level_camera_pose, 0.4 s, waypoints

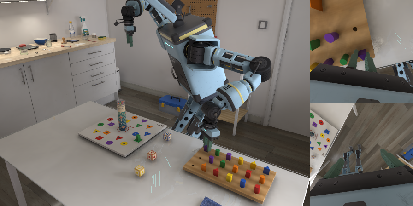R -180 353 1774, 0 100 0, -24 0 97, 110. L 252 734 1062, -1 100 1, -39 -1 92, 20. Base. Camera 778, -1 42 91, 100 1 0
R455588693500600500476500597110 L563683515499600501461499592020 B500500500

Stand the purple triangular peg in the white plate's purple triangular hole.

L562675517499600501461499592000
